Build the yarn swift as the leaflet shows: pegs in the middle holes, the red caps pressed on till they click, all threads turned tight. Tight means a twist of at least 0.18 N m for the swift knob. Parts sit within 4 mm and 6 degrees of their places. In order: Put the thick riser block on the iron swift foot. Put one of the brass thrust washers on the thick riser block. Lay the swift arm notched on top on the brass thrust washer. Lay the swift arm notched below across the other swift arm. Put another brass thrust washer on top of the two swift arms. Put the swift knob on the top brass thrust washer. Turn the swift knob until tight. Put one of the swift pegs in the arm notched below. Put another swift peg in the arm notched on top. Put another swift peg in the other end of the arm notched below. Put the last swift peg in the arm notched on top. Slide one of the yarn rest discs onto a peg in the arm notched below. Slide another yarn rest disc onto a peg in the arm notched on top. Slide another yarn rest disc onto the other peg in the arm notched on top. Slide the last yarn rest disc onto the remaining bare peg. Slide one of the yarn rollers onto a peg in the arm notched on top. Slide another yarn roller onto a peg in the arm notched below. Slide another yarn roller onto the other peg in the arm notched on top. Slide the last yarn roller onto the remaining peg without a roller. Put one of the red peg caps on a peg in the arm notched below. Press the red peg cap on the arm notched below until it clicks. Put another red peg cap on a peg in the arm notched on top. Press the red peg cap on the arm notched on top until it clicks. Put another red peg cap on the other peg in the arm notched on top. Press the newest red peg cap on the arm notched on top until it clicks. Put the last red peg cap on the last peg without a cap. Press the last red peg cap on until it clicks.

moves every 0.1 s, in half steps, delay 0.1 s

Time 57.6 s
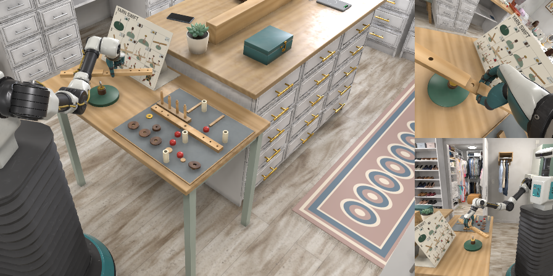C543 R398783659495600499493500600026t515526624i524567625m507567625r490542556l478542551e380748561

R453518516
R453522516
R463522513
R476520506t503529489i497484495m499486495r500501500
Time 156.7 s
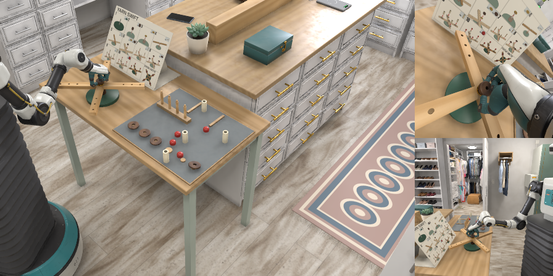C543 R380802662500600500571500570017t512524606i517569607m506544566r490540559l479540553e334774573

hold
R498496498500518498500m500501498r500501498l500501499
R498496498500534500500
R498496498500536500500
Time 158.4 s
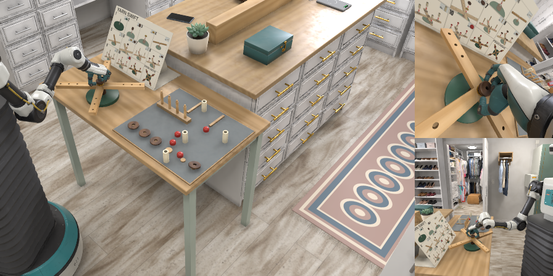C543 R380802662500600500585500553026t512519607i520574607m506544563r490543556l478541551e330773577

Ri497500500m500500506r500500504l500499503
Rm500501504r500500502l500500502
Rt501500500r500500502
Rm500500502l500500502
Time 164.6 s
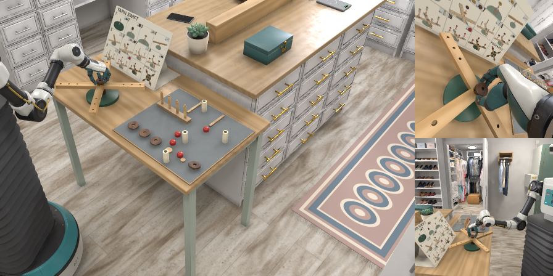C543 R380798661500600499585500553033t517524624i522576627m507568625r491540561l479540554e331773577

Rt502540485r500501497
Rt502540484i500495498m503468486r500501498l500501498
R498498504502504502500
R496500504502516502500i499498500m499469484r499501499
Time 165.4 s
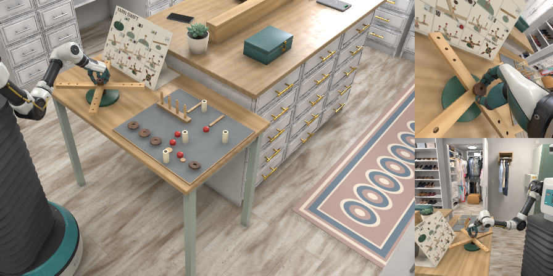C543 R381797661501600500592499539029t515524625i522571625m508565629r490541556l478541551e329772580

R494500504500528502500
hold
R494500504502506502500t509540483m496465481
hold
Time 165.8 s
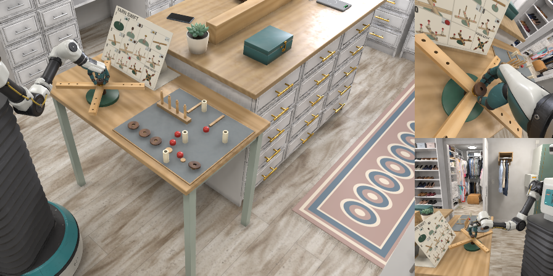C543 R380797661501600499598499522027t511526624i522571625m508566629r490543556l478542551e327770584

hold
Rt509536486m498469484
Rt505518495i500498500m500483493
Rt500499500i500501500m501500500
Rt500498500i500502500m500502500
Rt500496500i500504500m499504500
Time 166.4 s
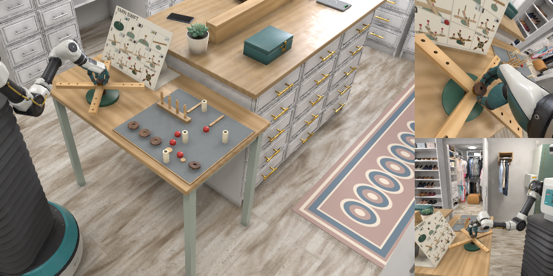C543 R380797661501600500598499522029t511525624i523572625m507566629r490543556l478542551e327771583

Rt502490500i500511500m499515497r500499502l500499501
Rt504487500i501511501m500517496r500499504l501497503
Rt503491500i501506500m500513495r500497505l500498505
Rt502498500i501498500m500502498r500499506l500499503
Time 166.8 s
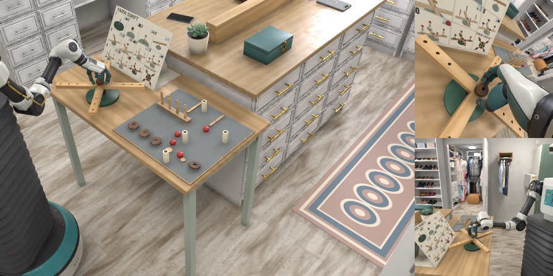C543 R380798662500600500598500521050t512516624i523582625m506579627r490542558l478540552e327770584

Ri500495500m500497500l500500502
Rt501502500m500496501r500501503l501500502
Rr500500502
Rr500500502l500500502
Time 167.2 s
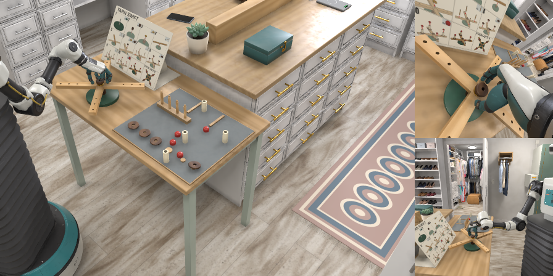C543 R380798662500600500598500521051t515514624i523579626m506581625r490541564l479539557e327770584

Rl500500502
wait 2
R498494500t500505500i500495500m500495500l500500501
R500492502
Ri500494500m500495500
Rt500504500i500494500m500495500
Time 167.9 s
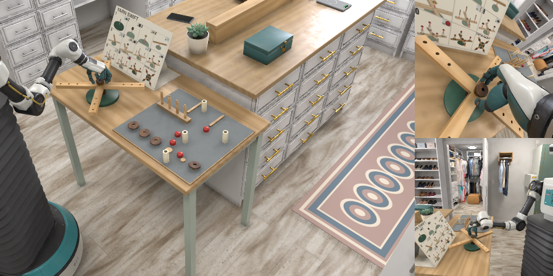C543 R380797662500600500598500521043t515517624i523575626m506576626r490541566l478539559e327770584

Rt500504500i500494500m500495500
Ri500494500m500495500
Rt500499500i500497500m500495500
Ri500499500m500495500
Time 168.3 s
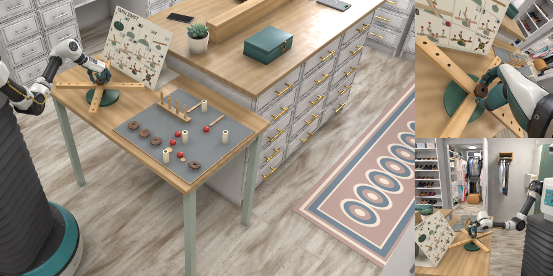C543 R380797662500600500598500521034t515521624i524570626m506570626r490541566l478539560e327770584

Rt500502499i500497499m500499499
Rt501516497i499490497m500493497r500500499l501500499
Rt502527493i498485496m500488495r500500497l501500497
R496496500500508500500t502527492i498485495m500487495
R498496498500520500500r500500497l501500497
R498496498500532500500t504528492i498484495m500486495r500500497l501500497
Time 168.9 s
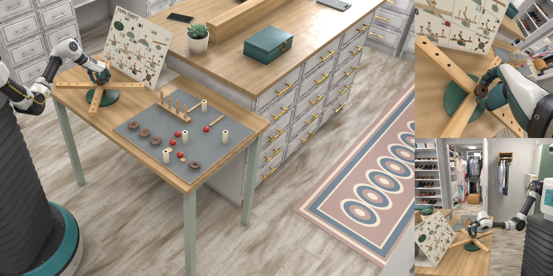C543 R380797662500600500598500520030t514522624i524568625m506568625r490540563l479539557e327770585

R498496498500538500500t505531490i497483495m499484494
R498496498500540500500t508535488i497481494m499482493r500500497l500500498
R498496496500540500500t510537486m499481492r499500497l500500498
R498496496500532500500t512537486
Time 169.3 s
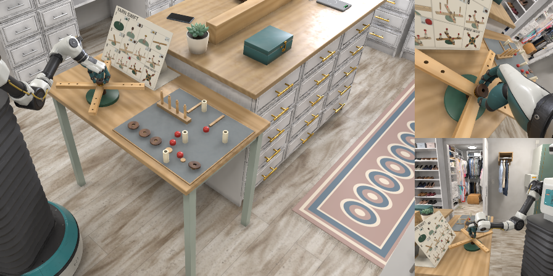C543 R380797662500600500600500495029t509523624i524566625m506568625r491540560l480539554e327767590

Rt514537486r500501498l500501498
hold
hold
Rt513528492i497486496m498485494r500501499
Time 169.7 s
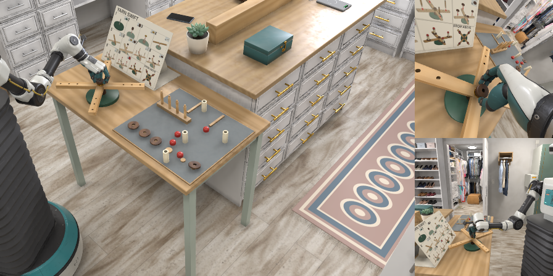C543 R380797662500600500598500482028t508523623i525565625m508568625r491541557l479540552e327765593

Rt504510499i499495499m499495499r499500500
Rt500499500i500501500m500501500r500499500
Rt500497500i500503500m501503500
Rt500495500i500505500m501505500
Rt504492500i500511500m500510500r500500503l500499503
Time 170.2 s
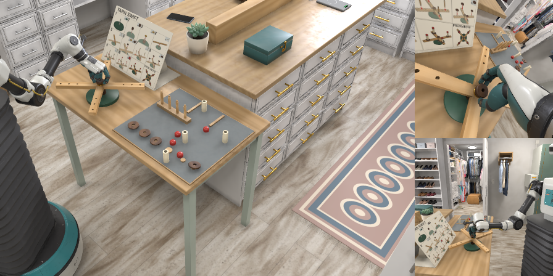C543 R380797662500600500598500482034t508521624i526568626m508571625r491540557l479540552e327765593

Rt506495501i498510500m499506500r500499504
Ri498506500m498503500l499501504
Rt503501501i498501500r499501504l500500504
Rt502501500r499501504
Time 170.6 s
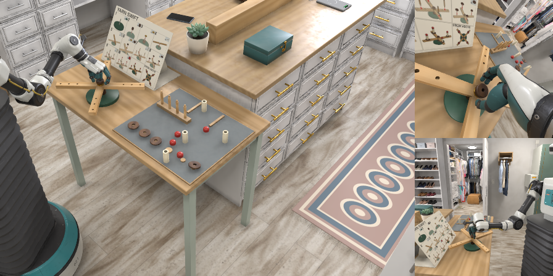C543 R380797662500600500598500482048t513515625i524578626m507578625r491539561l478540555e327765593

Rl501499503
Rt501501500r500500502
Rr500500502
Rl500500501
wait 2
R498470498
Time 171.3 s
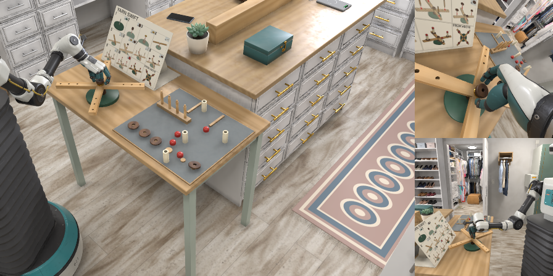C543 R380797662500600500598500482046t515516625i524578626m506578625r490540566l479539560e327765593

R504444498500498500500
R532436500500488500500
R564448499500476500500
R588466499500466500500
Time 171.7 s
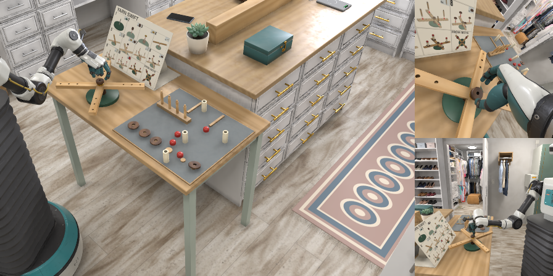C543 R383789662500600500599500485046t515516625i524578626m506577625r490540566l478539560e329764594

R598480499500462500500
R602488498500460498500
R600488499500462498500
R598488499500462500500
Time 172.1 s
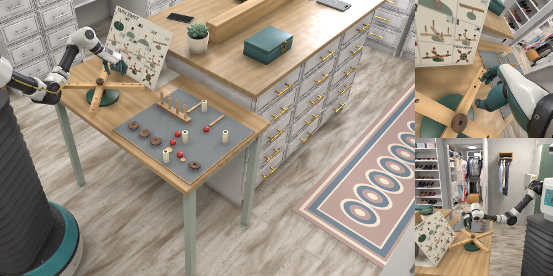C543 R403785662500600500599500510046t515516625i524578626m506577625r490540566l478539560e345762591

R594488499502464500500
R576488498502470500500
R552492498502480500500
R524494498502490498500
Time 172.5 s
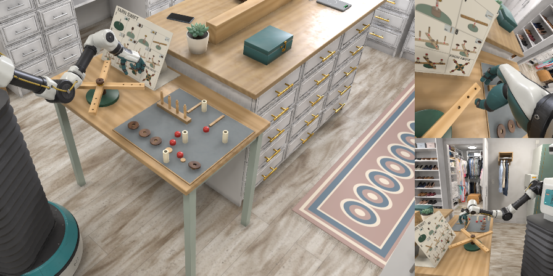C543 R422783662499600499594501535046t515516625i524578626m506578625r490540566l478539560e360756587

R506496498502496498500
hold
hold
hold
